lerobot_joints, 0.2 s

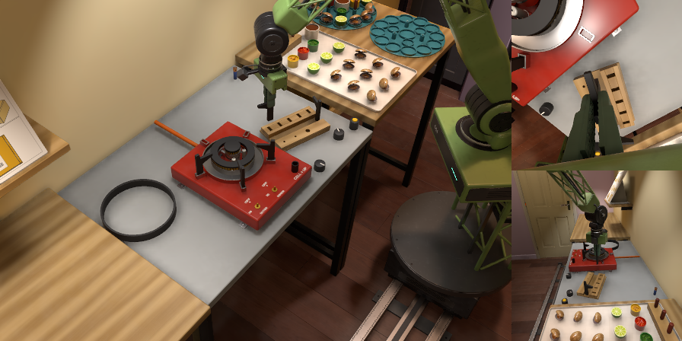R joints -1 26 112 0 41 -24, 746 18 965, 0 0 -100, 43 -90 0, 7. Torso joints 545. Base. Camera 847 1260 1998, -3 -69 -72, -100 5 0
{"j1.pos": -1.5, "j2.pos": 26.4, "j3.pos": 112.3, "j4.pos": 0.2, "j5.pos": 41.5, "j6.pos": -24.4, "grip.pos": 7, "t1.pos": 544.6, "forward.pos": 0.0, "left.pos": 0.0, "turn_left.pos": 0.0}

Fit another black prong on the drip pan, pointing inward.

{"j1.pos": -2.1, "j2.pos": 27.1, "j3.pos": 110.7, "j4.pos": 0.1, "j5.pos": 41.9, "j6.pos": -32.3, "grip.pos": 0, "t1.pos": 544.6, "forward.pos": 0.0, "left.pos": 0.0, "turn_left.pos": 0.0}
